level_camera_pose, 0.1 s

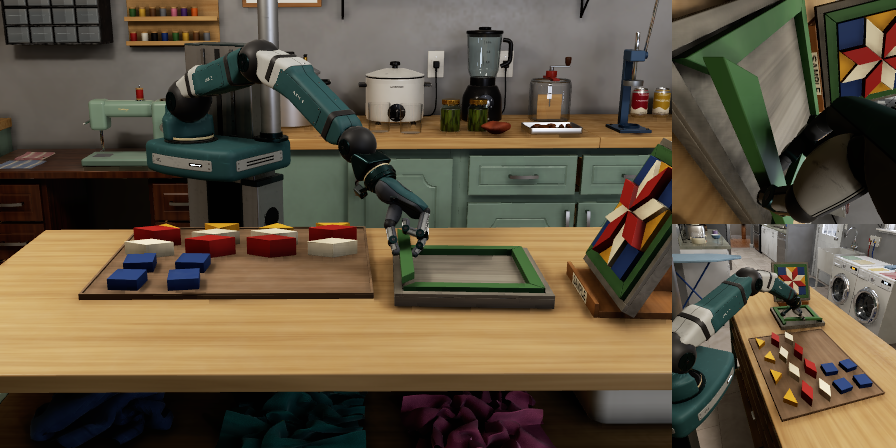R 129 443 1386, -13 78 -61, 99 5 -14, 9, tips 15 30 125, 16 64 125, 6 44 65. Base. Camera 506, 0 27 96, 100 1 0
R532611596487578439599505486009t500500500i500500500m500500500 B500500500

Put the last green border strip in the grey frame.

R532611596487578439599505486000t501506498i501494498
